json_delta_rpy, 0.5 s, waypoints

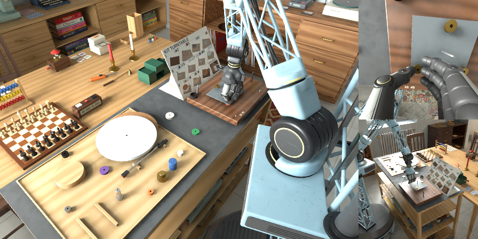R 327 -487 921, 2 -4 -100, -33 -94 3, 12, tips 0 -19 176, 30 16 178, 0 16 177, -30 17 179. Base. Camera 223 590 1709, 25 -70 -67, -95 -32 -1

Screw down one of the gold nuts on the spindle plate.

{"arm": {"position": {"x": -0.7, "y": 2.0, "z": -6.3}, "rotation": {"roll": 1.7, "pitch": -1.0, "yaw": -58.5}, "grip": 0.06, "thumb": {"thumb_x": 0.0, "thumb_y": 1.5, "thumb_z": 0.0}, "index": {"index_x": 0.0, "index_y": -0.2, "index_z": -0.1}, "middle": {"middle_x": 0.0, "middle_y": -0.6, "middle_z": 1.9}, "ring": {"ring_x": 0.0, "ring_y": 0.1, "ring_z": -0.1}}, "base": {"forward": -0.2, "left": 0.0, "turn_left": 0.0}}
